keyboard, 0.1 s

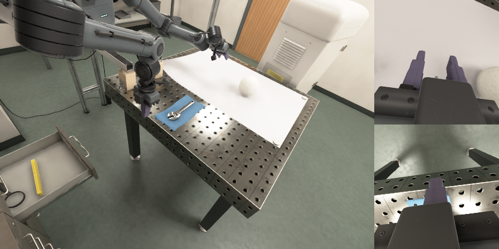R -91 538 554, -4 100 -5, -78 0 63, 0. L 307 474 1083, 52 71 48, 78 -17 -60, 40. Base. Camera 1425, 12 72 69, 99 -16 0

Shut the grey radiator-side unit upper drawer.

R> a19 f6 s12
